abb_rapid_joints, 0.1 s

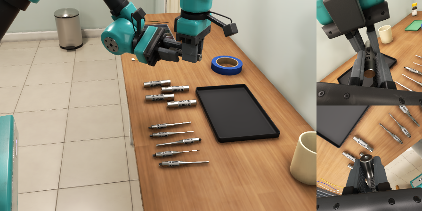R joints -31 44 84 -19 63 91, 642 25 193, 1 1 -100, -76 -64 -1, 18. L joints 2 35 115 118 58 164, 611 62 190, 64 -77 0, -67 -55 -50, 18. Camera 303 -650 545, 28 78 -56, 94 -34 1
T_ROB_R: MoveAbsJ [-31.0,43.9,84.4,-18.9,63.1,91.2], vmax, fine, tool0;
T_ROB_R: g_MoveTo 18.3;
T_ROB_L: MoveAbsJ [2.4,35.1,114.7,117.7,57.7,164.3], vmax, fine, tool0;
T_ROB_L: g_MoveTo 18.3;

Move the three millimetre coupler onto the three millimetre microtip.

T_ROB_R: g_MoveTo 32.3;
T_ROB_L: g_MoveTo 9.7;
